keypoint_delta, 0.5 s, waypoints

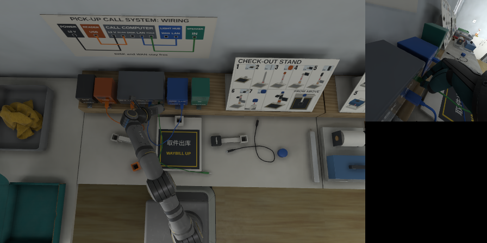R -116 1174 344, -4 88 47, 100 0 7, 0, tips 10 35 103, 13 51 105, 5 38 52. Base. Camera 1314, 0 98 22, 100 0 0

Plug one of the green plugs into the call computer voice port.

R501501498500499500500499500t507533478i508463475m500500501 B500500500
